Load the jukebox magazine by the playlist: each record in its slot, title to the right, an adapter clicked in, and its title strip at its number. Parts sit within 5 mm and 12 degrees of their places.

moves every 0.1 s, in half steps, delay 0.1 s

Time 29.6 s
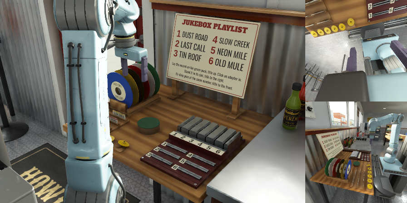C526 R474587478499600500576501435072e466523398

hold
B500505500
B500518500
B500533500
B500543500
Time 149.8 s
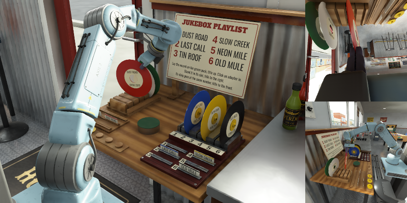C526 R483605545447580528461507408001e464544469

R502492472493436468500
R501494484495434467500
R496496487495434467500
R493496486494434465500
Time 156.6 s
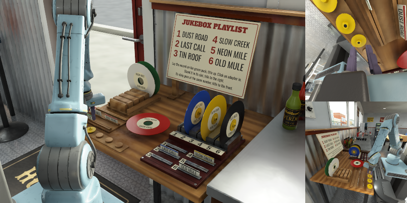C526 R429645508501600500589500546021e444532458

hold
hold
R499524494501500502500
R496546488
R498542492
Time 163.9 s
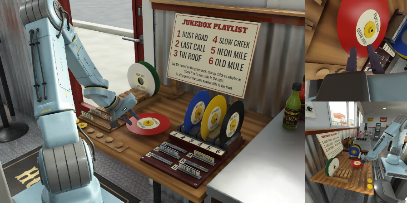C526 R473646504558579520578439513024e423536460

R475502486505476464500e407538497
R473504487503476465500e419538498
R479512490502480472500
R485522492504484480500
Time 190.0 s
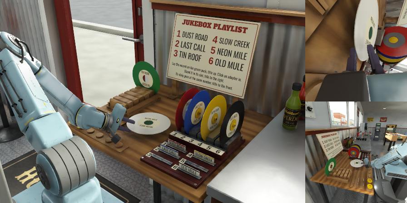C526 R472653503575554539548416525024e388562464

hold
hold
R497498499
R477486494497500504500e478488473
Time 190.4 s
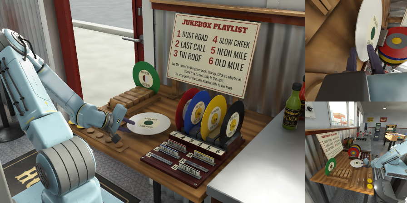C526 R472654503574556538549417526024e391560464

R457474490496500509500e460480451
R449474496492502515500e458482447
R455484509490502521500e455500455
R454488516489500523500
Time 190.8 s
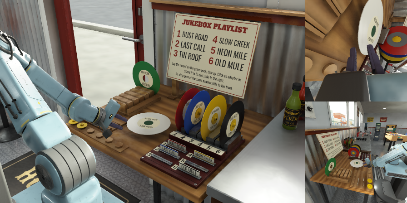C526 R463649502569564535557423529024e384556456

R453486512488500521500e444532463
R447486515486500525497
R430490521481500538500e505476484
R407492528476500550500e541446497
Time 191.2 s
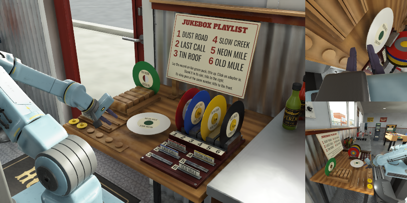C526 R452647506554579528570439536022e373561448

R395494532469500555500e557446512
R385500533467500559500
R399500530471500554500
R420498524479500544500
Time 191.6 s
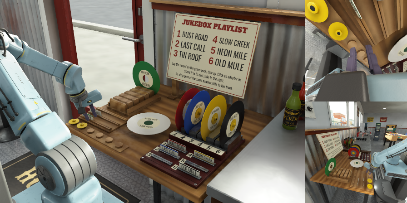C526 R428645513517598508587481545021e383551450

R449500514487500527500
R479500506495500512500
hold
hold
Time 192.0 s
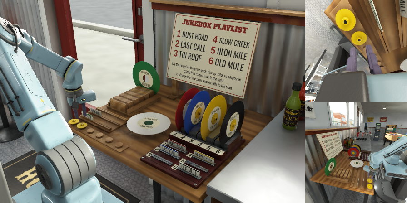C526 R419645515501600500589499546021e390549454

hold
hold
R498528501
R497552504499500503500
R497546504
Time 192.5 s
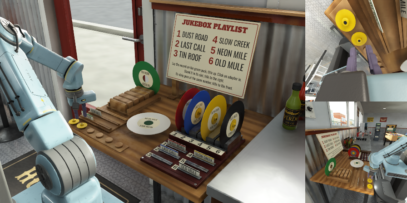C526 R419647515500600500589500546021e390550455

R501528502
R502514499
R503510501
hold
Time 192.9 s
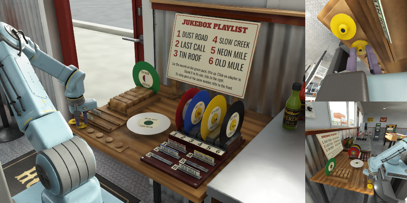C526 R419655516499600500589501546021e390554459

hold
R501502502500500500490
R501502502500500500490
R500502500500500500490
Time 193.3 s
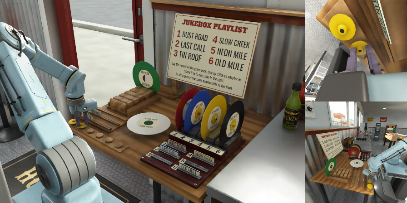C526 R419655516499600500589501546020e390554459

R499502498500500500493
R499502498500500500493
R500502500500500500493
hold
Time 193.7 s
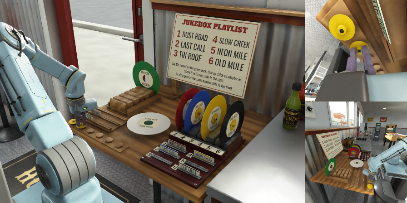C526 R419655516499600500589500546013e390554459

hold
R500474500
R504448500
R531442496
R563456496
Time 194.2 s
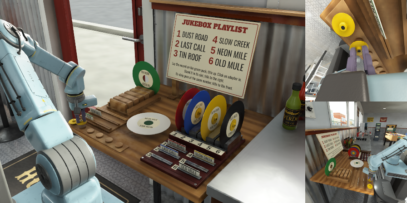C526 R420649516499600500589500546013e391551457

R593474494
R612492491
R621500491
R622502489
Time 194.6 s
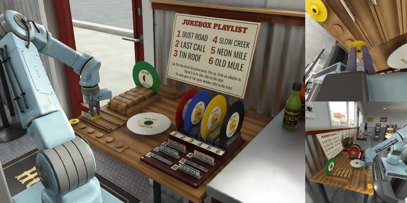C526 R438643515499600500589501546013e401546460

R620502490
R621502491
R620504490
R615506490
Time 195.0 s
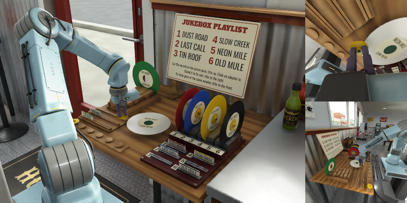C526 R465643513499600500589500546013e416546468

R594510491
R569512495
R532508497
hold
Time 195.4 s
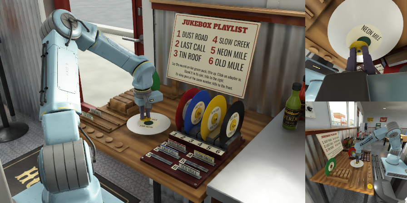C526 R486645511500600500589500546013e430549474

hold
hold
R500500500498500501500
R501508502
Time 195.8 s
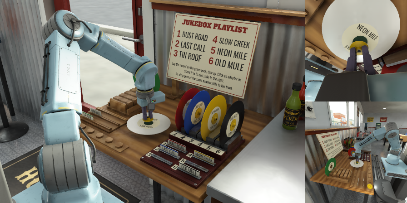C526 R487646511500600500589500546013e431549474

R501522506
R501526506
R502524504
R503520501
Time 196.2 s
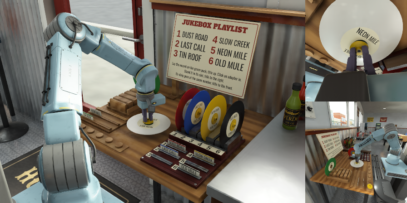C526 R487649512499600499589501546013e432552476

R500520500
R500524500
hold
R500516500
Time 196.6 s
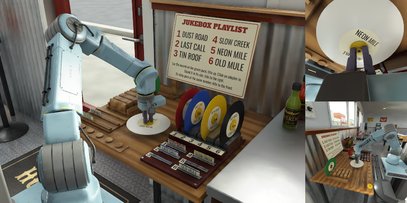C526 R488651512500600501589500546013e432553477

R500502500
R500494500500510500500
R500492500500524500500
R499492503500540500500
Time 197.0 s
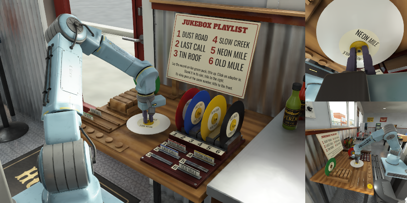C526 R488650512499600500590500543013e432552477

R500496504499556498500
R500498504499564498500
R500498504500566500500
R500498504500558500500
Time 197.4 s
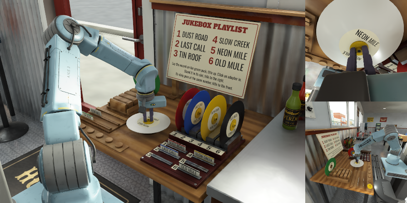C526 R488649513500600500600500499013e429554478

R499500503500544500500
R501500502500528500500
hold
R500500500500502500500
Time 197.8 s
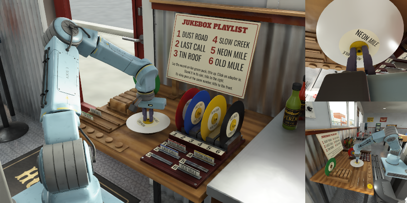C526 R488649513500600500596500471013e428555478

hold
hold
R500506500
R500512500500500500511
R500510500
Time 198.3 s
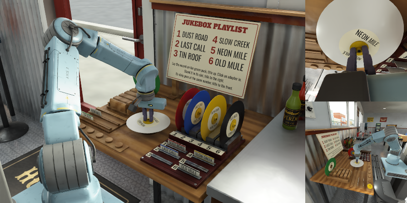C526 R488649513500600500595500470013e428556479

hold
hold
R499500498
R494486496501494493500
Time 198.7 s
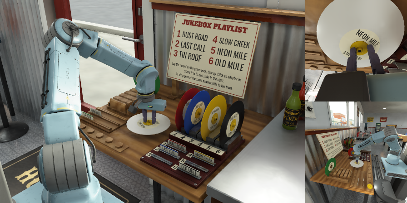C526 R488651513499600500595500470024e428556479

R486474494502486481500
R472480485503476465500
R464494478505466451500
R459500476506460444500
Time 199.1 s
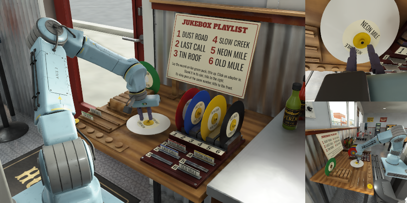C526 R484647511518598503597483482024e417555475

R458500474505458442500
R462500477505462446500
R464502478505464451500e413522451
R471502481503468456500e446504458
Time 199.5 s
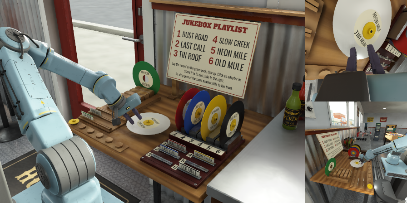C526 R474647505557580520580441511024e387559461

R478502482501476466500e493476472
R481502485501480470500e518462482
R480502487502482472500e508478489
R480510492504482476500e496500497
